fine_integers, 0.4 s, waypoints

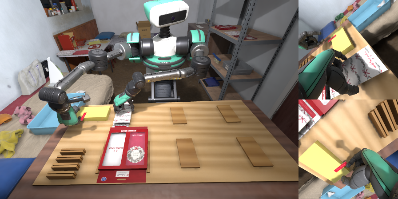R 539 -457 91, -83 -23 -51, 52 2 -85, 15, tips 15 26 124, 15 68 125, 6 44 74, -10 40 66, -21 39 59. L 464 -246 44, -2 2 -100, -3 100 2, 56, tips 15 0 124, 15 -96 125, 6 -44 67, -10 -41 60, -22 -40 54. Base. Camera 1025 -66 542, -79 -5 -60, -3 100 -5
53925,-45650,9076,-15275,-17728,11077,1529,1501,2551,12444,1538,6778,12524,647,4383,7447,-970,4035,6645,-2122,3863,5933,46382,-24583,4354,502,-31164,-266,5579,1517,36,12398,1493,-9644,12502,620,-4443,6711,-994,-4114,6038,-2164,-4050,5406,0,0,0

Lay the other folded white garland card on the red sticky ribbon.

53976,-45431,9160,-15280,-17721,11112,1494,1505,2541,12446,1527,6796,12522,566,4377,7395,-974,4041,6675,-2059,3875,5885,46423,-24395,4389,503,-31158,-214,4054,1542,-658,12450,1507,-9035,12599,621,-4444,6701,-1002,-4123,6038,-2136,-4055,5388,36,-559,2
